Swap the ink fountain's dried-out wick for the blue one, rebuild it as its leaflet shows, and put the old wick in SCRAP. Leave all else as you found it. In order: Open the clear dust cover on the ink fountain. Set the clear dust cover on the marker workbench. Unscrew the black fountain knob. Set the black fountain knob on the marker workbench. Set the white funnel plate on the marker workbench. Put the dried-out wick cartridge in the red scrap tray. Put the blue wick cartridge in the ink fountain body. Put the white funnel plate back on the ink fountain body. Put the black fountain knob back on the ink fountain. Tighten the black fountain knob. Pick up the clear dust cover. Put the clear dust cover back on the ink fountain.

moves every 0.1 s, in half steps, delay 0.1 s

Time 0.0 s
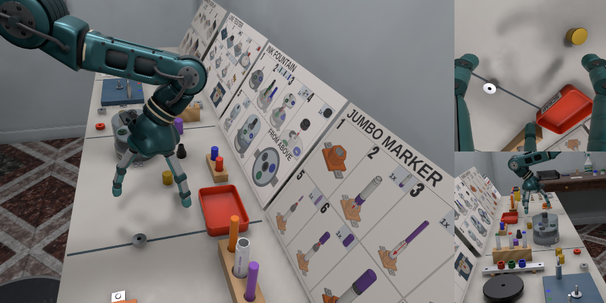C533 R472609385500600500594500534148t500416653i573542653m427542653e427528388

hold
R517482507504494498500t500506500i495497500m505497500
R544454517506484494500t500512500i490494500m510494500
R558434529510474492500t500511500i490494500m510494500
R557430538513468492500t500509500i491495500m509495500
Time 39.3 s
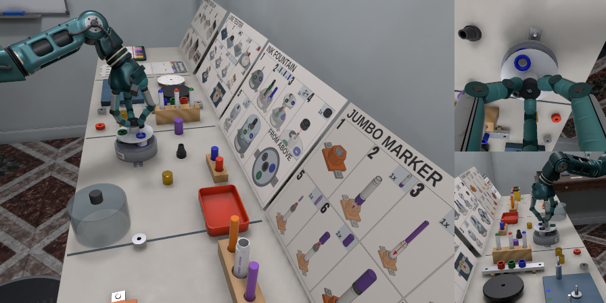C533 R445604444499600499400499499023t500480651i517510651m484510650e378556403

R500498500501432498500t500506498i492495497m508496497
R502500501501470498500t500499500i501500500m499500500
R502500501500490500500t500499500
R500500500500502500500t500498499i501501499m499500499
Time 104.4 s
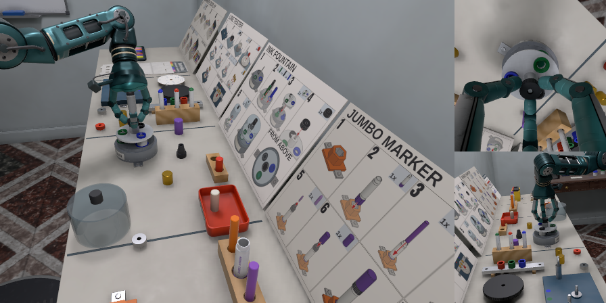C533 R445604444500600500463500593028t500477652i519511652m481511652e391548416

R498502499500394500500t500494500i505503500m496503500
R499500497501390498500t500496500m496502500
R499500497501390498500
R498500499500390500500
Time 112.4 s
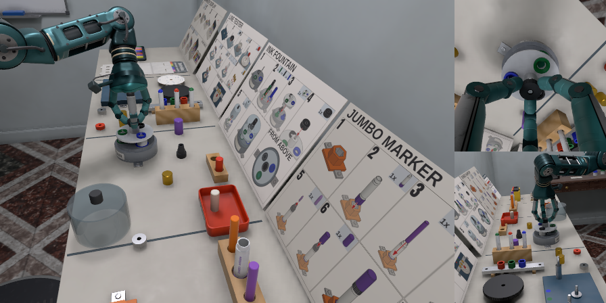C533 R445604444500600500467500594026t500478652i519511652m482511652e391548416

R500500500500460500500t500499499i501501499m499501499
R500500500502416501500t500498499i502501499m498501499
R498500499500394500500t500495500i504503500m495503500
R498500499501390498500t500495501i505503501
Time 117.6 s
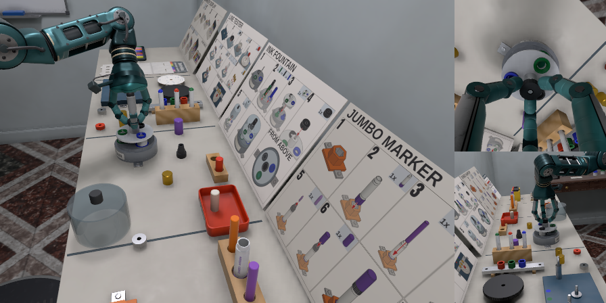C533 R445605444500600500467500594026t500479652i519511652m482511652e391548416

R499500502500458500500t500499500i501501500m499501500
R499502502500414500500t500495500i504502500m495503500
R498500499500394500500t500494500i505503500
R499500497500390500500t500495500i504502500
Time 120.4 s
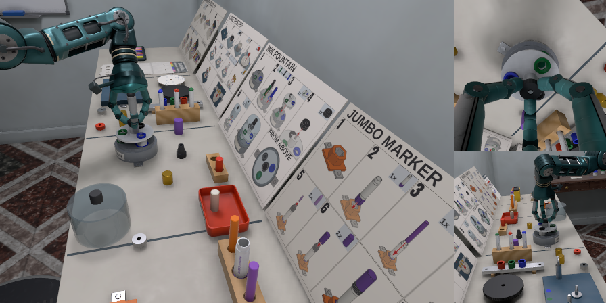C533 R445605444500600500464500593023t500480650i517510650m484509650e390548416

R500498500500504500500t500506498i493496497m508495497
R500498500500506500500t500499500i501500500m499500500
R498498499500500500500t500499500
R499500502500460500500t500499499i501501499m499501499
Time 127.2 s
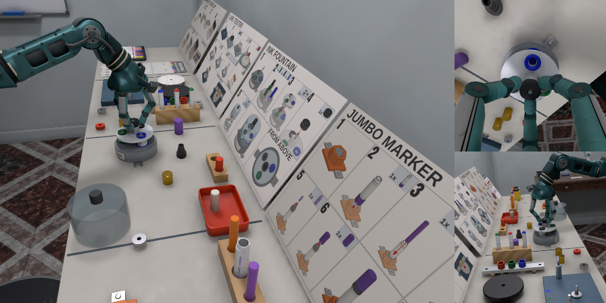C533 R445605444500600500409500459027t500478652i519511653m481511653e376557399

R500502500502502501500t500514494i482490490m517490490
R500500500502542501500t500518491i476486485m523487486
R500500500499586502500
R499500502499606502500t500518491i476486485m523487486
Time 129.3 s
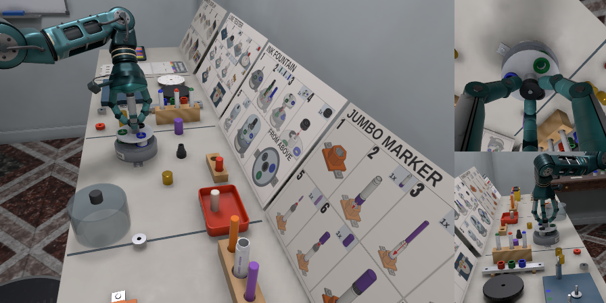C533 R445605444500600500463500593028t500478652i520511652m481511652e390548415

R499500502500420500500t500495500i504503500m496502500
R498500499500410500500t500494501i505503500m496502501
R498500499501408498500t500496501i503502501m497502501
R501500498501410498500
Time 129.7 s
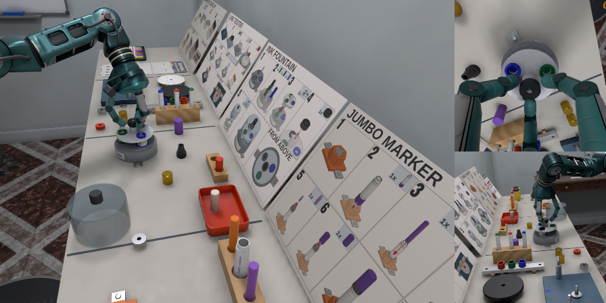C533 R445605444499600500420500560037t500472652i524514652m477513652e385552411

R501500498500410500500
R500500500500410500500m499501500
R500500500501428498500t500505500i495497500m504498500
R499500497501462498500t500511500i491495500
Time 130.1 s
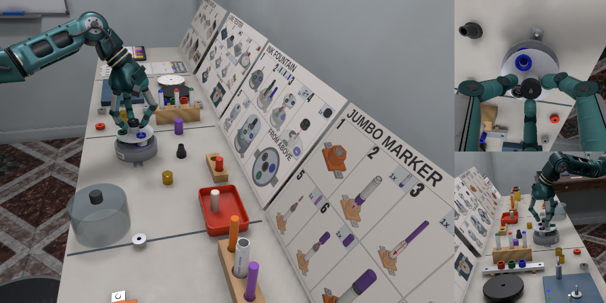C533 R445605444500600500400500498039t500472652i524514653m476514652e378556403

R499500497500486500500t500507500i495497500
R500502500500492500500t500505500i495497500m504498500
R499502502500492500500t500499499i499500499m504498500
R500500500500494500500t500499500m504498500
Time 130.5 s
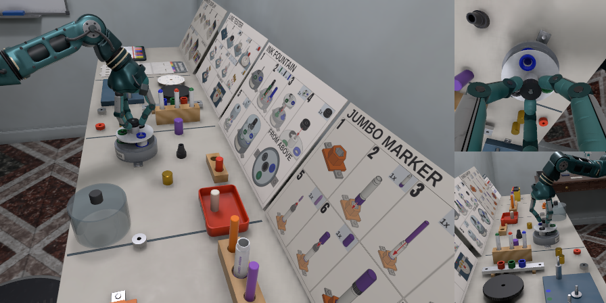C533 R445605444500600500401500485027t500479653i519511653m481511652e377557401

R500500500500516500500t500510496i486492493m511494495
R500500500500556500500t500520491i475486486m522487487
R500500500500582500500t500520490i475486485m523487485
R499500502500592500500t500521489i475485484m524486484
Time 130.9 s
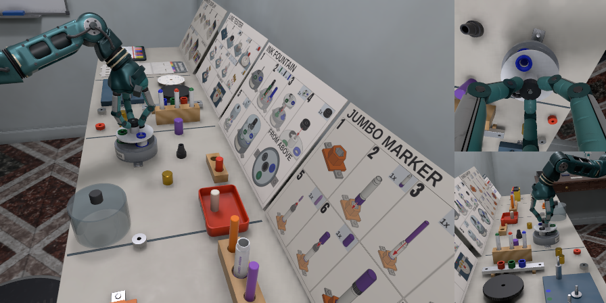C533 R445605444500600500400500510023t500480652i517510652m483510652e378556402

R499500502500592500500t500522488i472484481m526485482
R499498502500594500500t500520490i475486484m523487485
R499498502499592502500t500522489i472484482m526485483
R499500502499592502500t500525487i469483479m528484480
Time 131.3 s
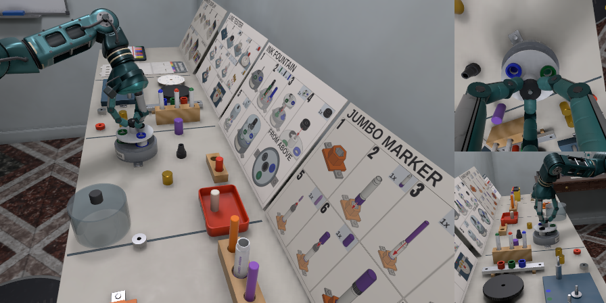C533 R445605444500600500435500576023t500480652i517510652m483510652e386551412

R500498500500574500500t500526485i468482477m530483478
R500498500500538500500
hold
hold
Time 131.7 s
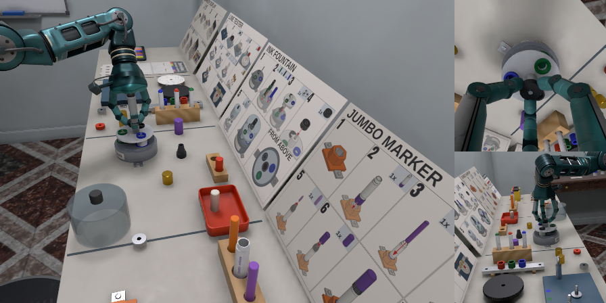C533 R445605444501600500463500593023t500481652i517510652m483510652e390549415

Rt500520490i475486484m523486485
Rt500507497i491495496m509495496
Rt500499500i501500500m499500500
Rt500499500
Rt500499500i501501500m499501500
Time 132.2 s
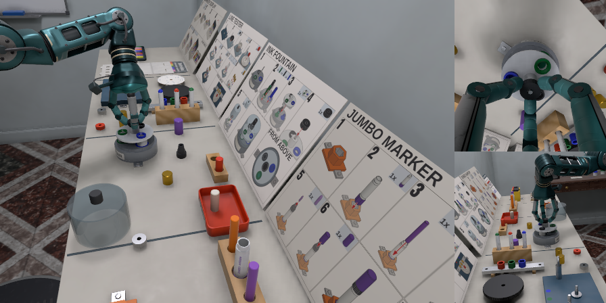C533 R445605444500600500463500593026t500479652i519511653m481511652e390548415

Rt500498500i501501500m499501500
Rt500495500i504503500m495503500
Rt500491500i507504500m493504500
Rt500494500i505503500
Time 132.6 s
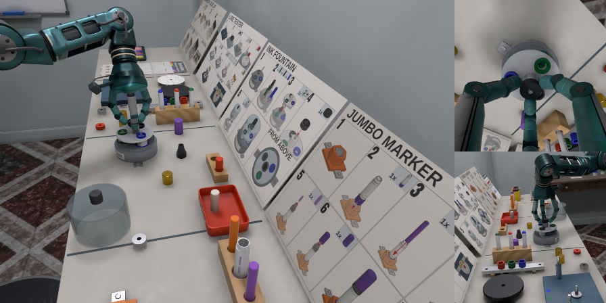C533 R445605444500600500464500593031t500476652i521512653m479512652e390548415

Rm497502500
hold
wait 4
R499502502
hold
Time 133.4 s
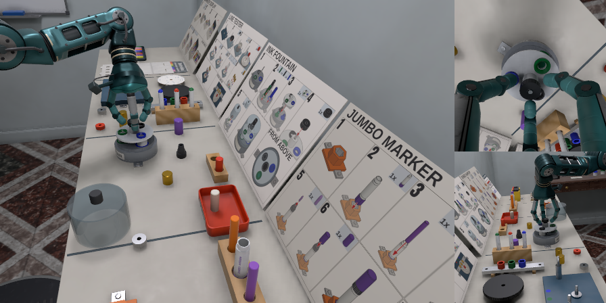C533 R445605444500600500464500593043t500470652i526515653m474515652e390548415

R500500500
hold
R498496499t500502500i499499500m502499500
R498484499500492500500t500505499i493496498m506496498
R499468497500484500500t500501500i499499500m501499500
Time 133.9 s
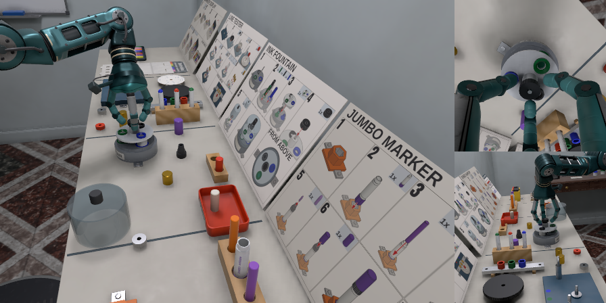C533 R445604444500600500463500593041t500471652i525515653m475515652e390548415

R501458488500480500500
R501456474500476500500
R499472444500476500500
R499488415500480500500
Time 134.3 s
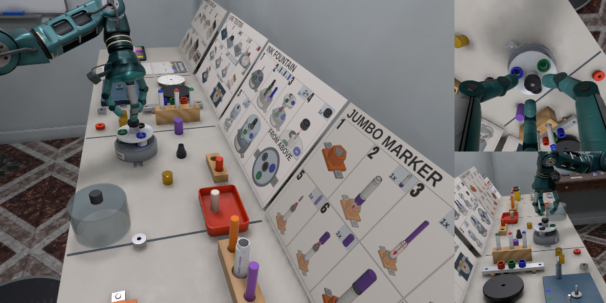C533 R445596440500600501448500586039t500472652i524514653m476514652e388550413

R499498396499482502500
R501502390500480500500
R500502392498480499500
R498502391498480499500
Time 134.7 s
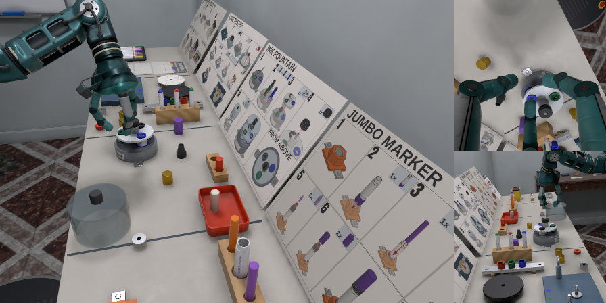C533 R445595418500600501436499577039t500472652i524514653m476514652e381556400

R498502391498480499500
R498502391498480499500
R500502392500480500500
R500502392500482500500
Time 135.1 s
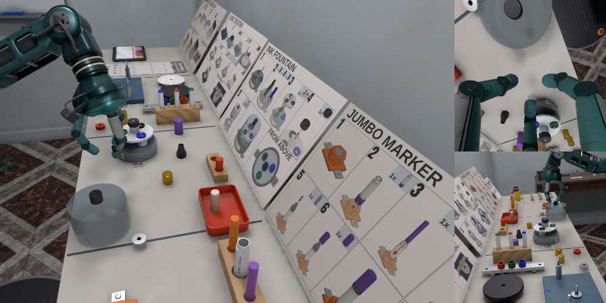C533 R444596391500600501424499565039t500472652i524514653m476514652e371559388

R499502401498484499500
R499500415498484499500
R499500440498488499500
R500500464498494499500
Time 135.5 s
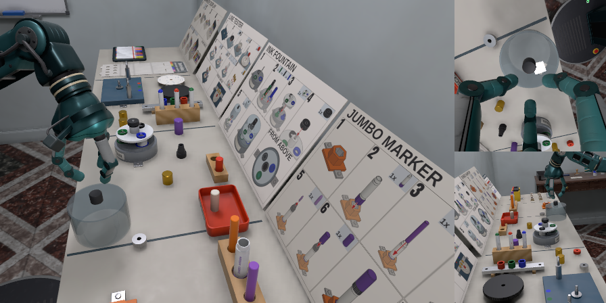C533 R444596373500600501417499556040t500472652i524514653m476514652e368560385

R500500486
R501500496
hold
hold
R498516499
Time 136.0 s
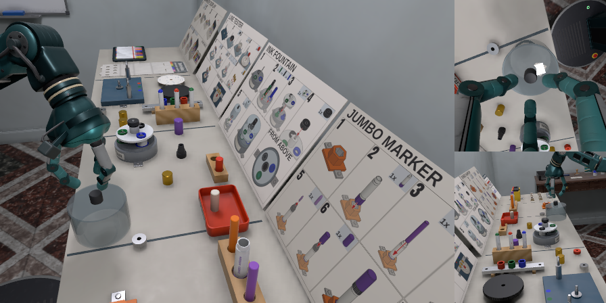C533 R444596371500600500417500556040t500472652i524514653m476514652e367560385

R498532499
R497540501
R499538502
R500530500
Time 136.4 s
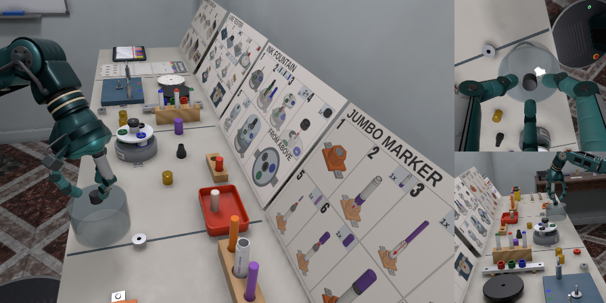C533 R444603371500600500417500556040t500472652i524514653m476514652e365560385

R500520500
R500510500
hold
hold
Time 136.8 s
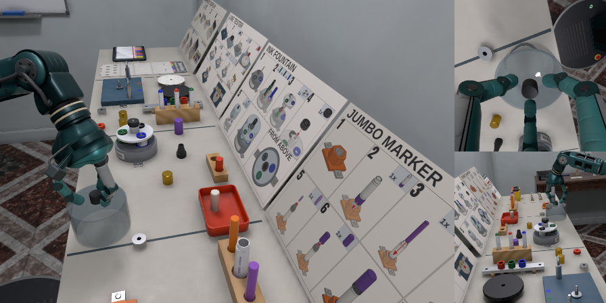C533 R444606371500600500417500556040t500472652i524514653m476514652e365560385

Rt500502500i497498500m502499500
Rt500508500i492496500m507496500
Rt500512500i489494500m510494500
Rt500512500i490494500m510494500
Rt500505500i495497500m505497500
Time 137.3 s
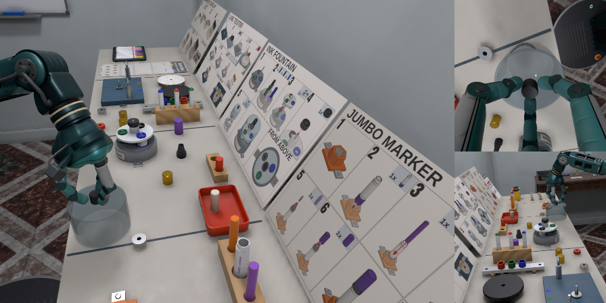C533 R444606371500600500417500556021t500482653i516509653m483510653e365560385

Rt500505497i492496496m507496496
Rt500517490i478487485m522487486
Rt500527483i467481473m533481474
Rt500530481i464479469m536479470
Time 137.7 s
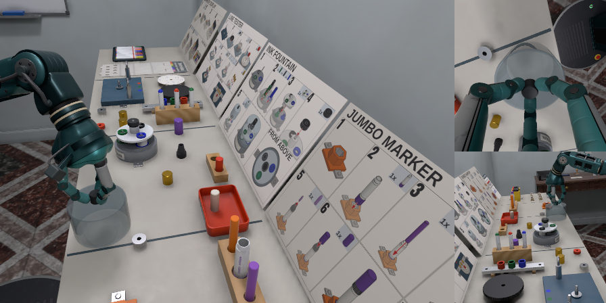C533 R444606371500600500417500556017t500483652i514508652m484509652e365560385

Ri465480470
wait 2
R500480500
R500460500
R501440503
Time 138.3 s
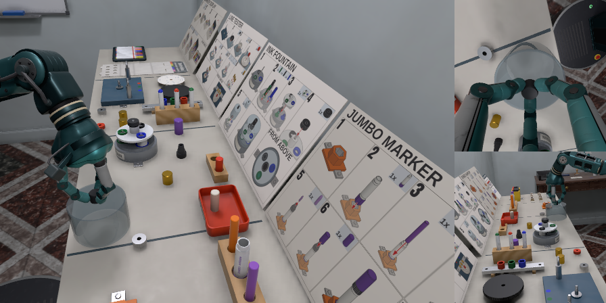C533 R444603371500600500417500556017t500483652i513508652m485509652e365560385

R500430507
R502438530499498502500
R501456556
R502468583500498500500
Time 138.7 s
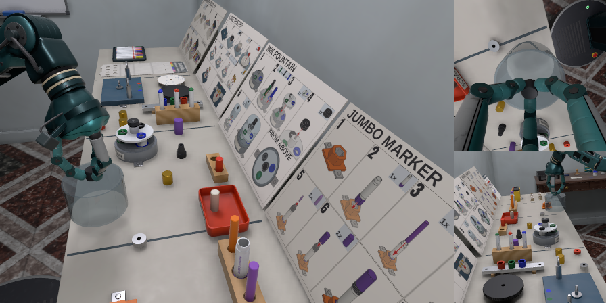C533 R444592374500600500417500555016t500483652i513508652m485509652e368560385

R501476604500498500500
R501478611502496501500
R501478611502496501500
R501478611
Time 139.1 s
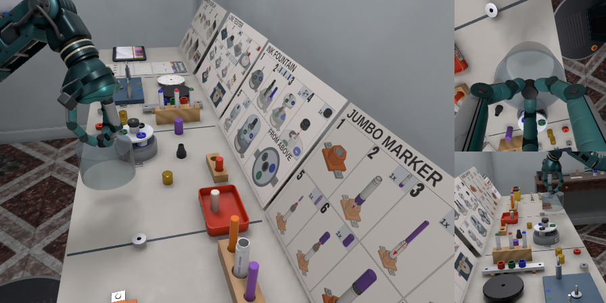C533 R444585397500600500415500553016t500483652i513508652m485509652e374559391

R501480611502498501500
R501480611502496501500
R501478611
R502478609500498500500
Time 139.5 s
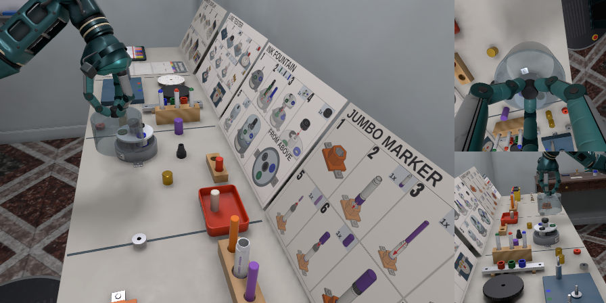C533 R444581421500600500414500552016t500483652i513508652m485509652e382555401

R502482602500496500500
R501496582
R500512558
R501536532
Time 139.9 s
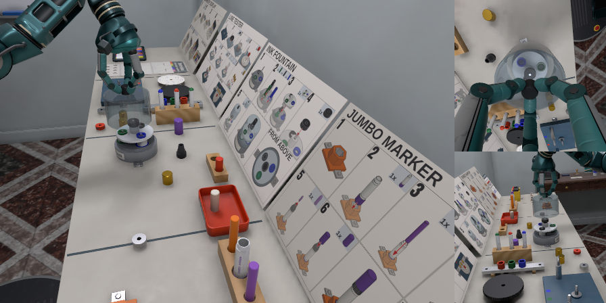C533 R445579441500600499413501550016t500483652i513508652m485509652e386551411

R501552510
R500550500
R500538500m535479470
R498530499
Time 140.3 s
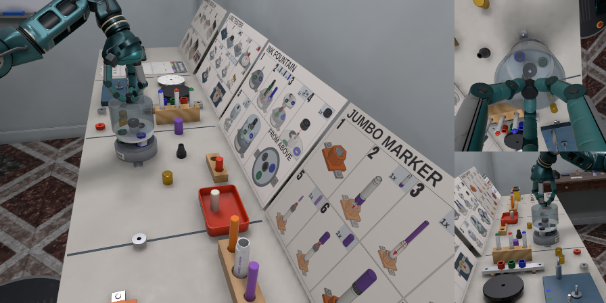C533 R445588444500600499413500550016t500483652i513508652m485509652e384552410

R498526499
R500526500
R500526500
R500524500
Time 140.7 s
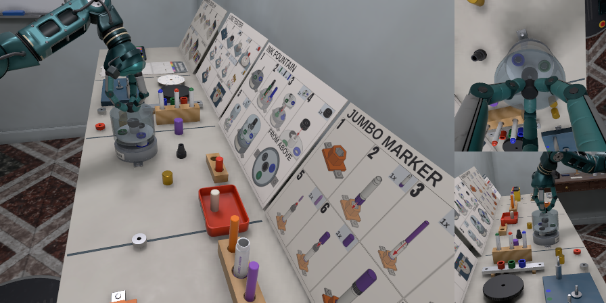C533 R445595444500600500413500550016t500483652i513508652m485509652e383553409

R500520500i466480471m535478470
R500512500m535478470
Rm535478470
Rm535478470
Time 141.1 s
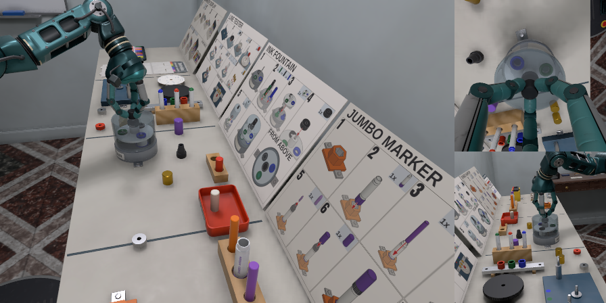C533 R445598444500600500413500550016t500483652i514508652m485509652e382554408

Rm535478470
R500502500m535478470
R500506500m535478470
R500510500m535478470
R500512500m535478470
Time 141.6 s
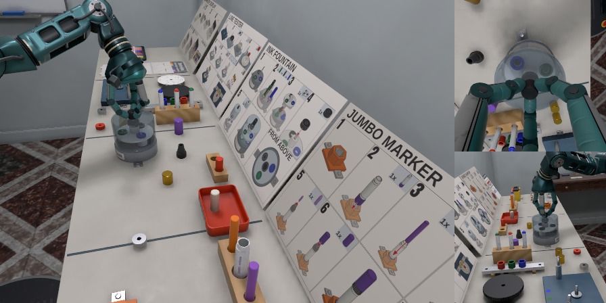C533 R445598444501600500413501550016t500483651i513508652m485509652e382554408

R500516500m535478470
R500518500m535478471
R500518500m535478471
R499518502m534478471
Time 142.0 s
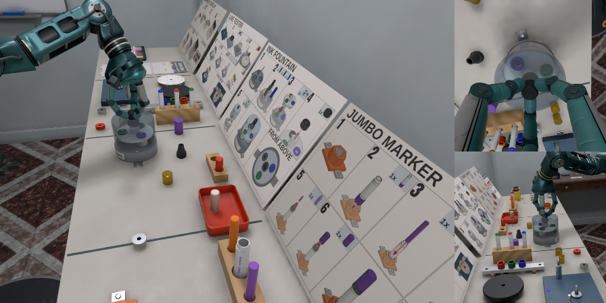C533 R445599444501600500413501550016t500484651i513508652m485509651e382554408

Rm534478471
hold
R499516502
R499512502
R499506502
R499500502
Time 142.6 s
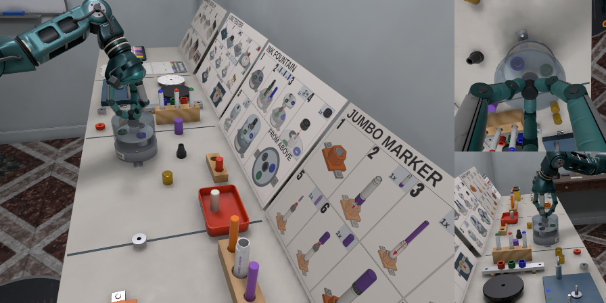C533 R445599444501600500413501550016t500483651i513508652m485509651e382554408

R499494502
Ri465480470
R500494500
hold
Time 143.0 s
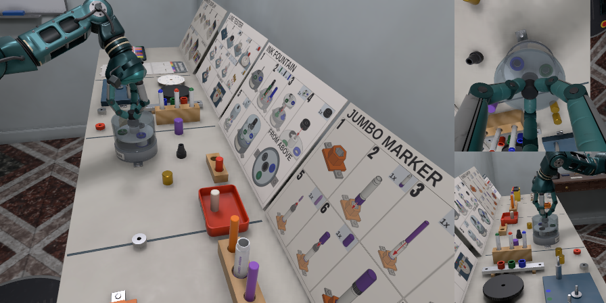C533 R445598444500600500413500550016t500483651i513508652m485509652e382554408

hold
R499496502
R499500502t500522487i472484479m528484480
Rt500508497i490494495m510494495
Rt500499500i500500501m500500501
